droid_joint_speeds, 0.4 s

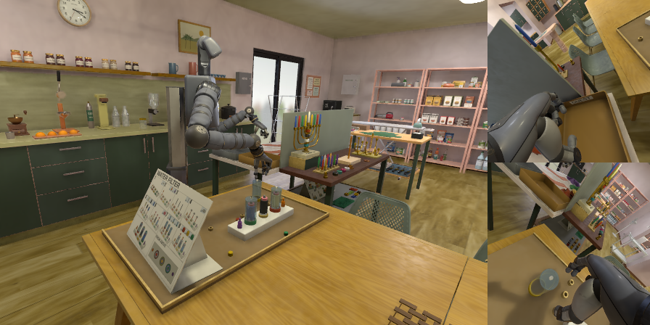R joints -24 60 -7 127 56 -47 -14, 343 -262 932, 0 -1 -100, 70 71 0, 66, tips 15 6 124, 24 87 126, 7 87 125, -10 40 66, -22 39 60. L joints 4 32 11 117 51 -88 -21, 460 320 1018, 0 0 -100, -86 51 0, 28, tips 16 -17 107, 16 -77 108, 6 -44 74, -10 -40 66, -21 -39 59. Torso joints 838. Base. Camera 55 -1550 1361, 14 95 -27, 99 -14 3

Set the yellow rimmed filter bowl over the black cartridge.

[0.28, -0.02, -0.32, -0.02, 0.14, -0.10, -0.34, 0.31, 0.000, 0.000, 0.000, 0.000, 0.000, 0.000, 0.000, 0.000, 0.000, 0.000, 0.000, 0.000, 0.000, 0.000, 0.000, 0.00, 0.00, 0.00, 0.00, 0.00, 0.00, 0.00, 0.71, 0.000, 0.000, 0.000, 0.000, 0.000, 0.000, 0.000, 0.000, 0.000, 0.000, 0.000, 0.000, 0.000, 0.000, 0.000, 0.000, 0.000, 0.000, 0.000]
